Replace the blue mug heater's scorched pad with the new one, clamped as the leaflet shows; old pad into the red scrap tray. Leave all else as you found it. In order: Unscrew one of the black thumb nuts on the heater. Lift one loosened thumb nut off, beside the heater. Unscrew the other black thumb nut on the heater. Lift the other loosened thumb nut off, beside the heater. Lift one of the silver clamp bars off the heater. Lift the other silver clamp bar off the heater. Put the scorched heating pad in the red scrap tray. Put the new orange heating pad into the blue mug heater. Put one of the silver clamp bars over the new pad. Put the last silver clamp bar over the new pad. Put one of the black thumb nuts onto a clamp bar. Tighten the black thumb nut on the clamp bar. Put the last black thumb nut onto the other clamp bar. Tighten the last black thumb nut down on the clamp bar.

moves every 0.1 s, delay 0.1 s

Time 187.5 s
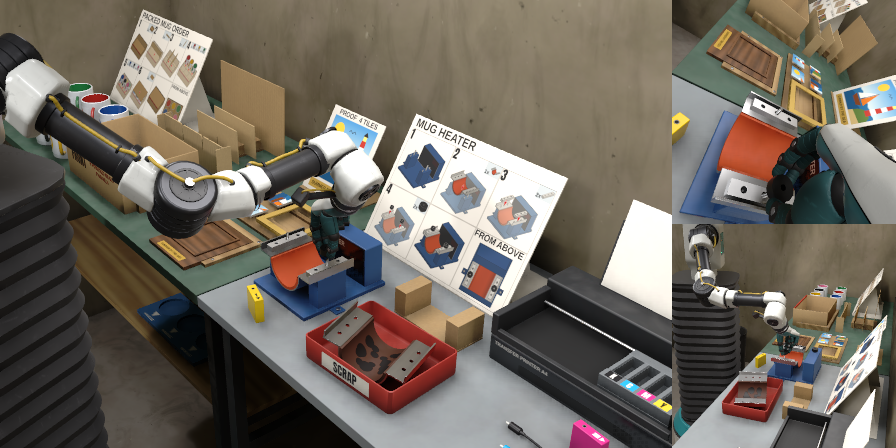C528 R496702606500600500460500592020t515530624i523564625m506565625r490543556l478541551e440644547

hold
R499500499
R499502499
R499504499
R499505500
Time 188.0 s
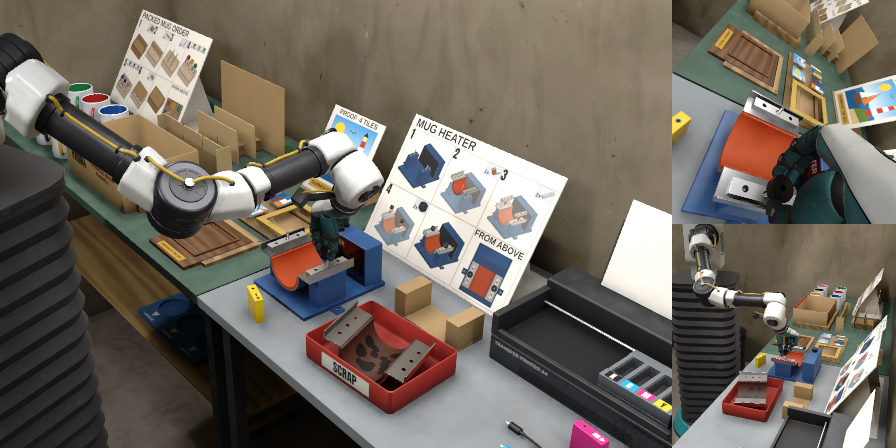C528 R496703606500600500460500592020t515530624i523564625m506565625r490543556l478541551e440645547

R498506500
R498506500
hold
R499500500
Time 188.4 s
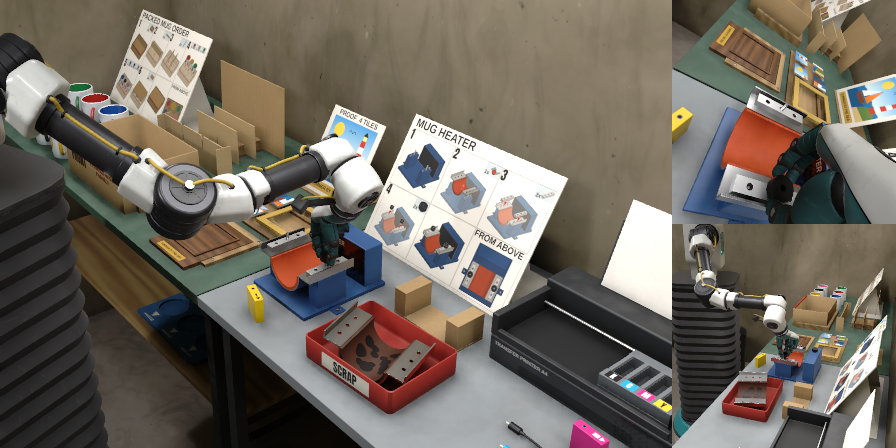C528 R496706606500600500460500592020t515530624i523564625m506565625r490543556l478541551e439646548

hold
hold
R499499499499518500500
R499499499499536500500
R499498499500543499500t500514496
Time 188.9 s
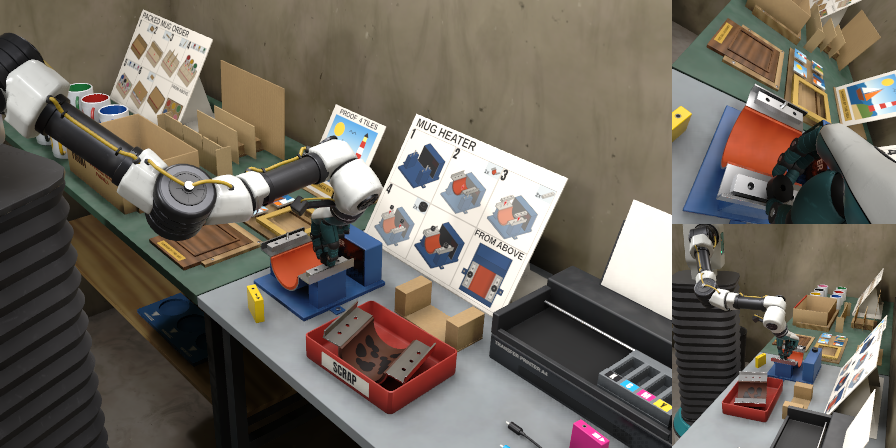C528 R496706606500600500467500595020t515530624i523564625m506565625r490543556l478541551e439646546

R499498499501539499500t501516495i499492498m500492497
R499499500501535500500t501518495i499491498m500490497
R499499500500534500500i499490497m500489496
R499498501500533500500
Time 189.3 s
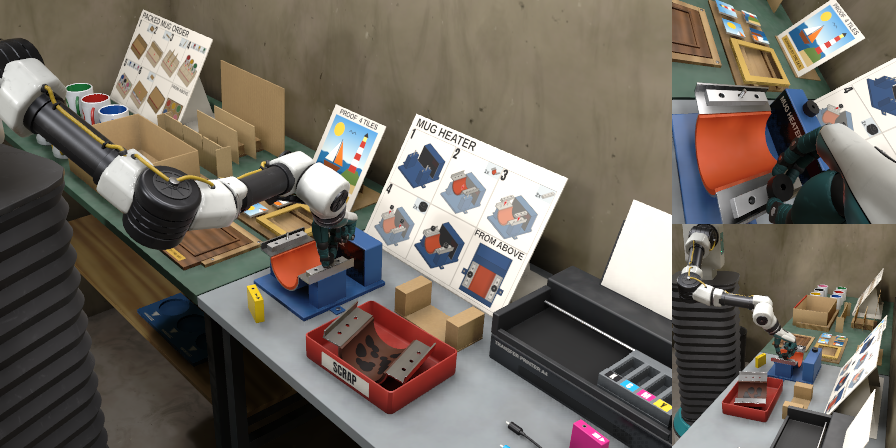C528 R496706606500600500522500598019t515531623i523565625m506566625r490543556l478541551e436639530

R499499500500533499500t502518494
R499498500500532499500
R499498500500535499500
R500499501500542500500
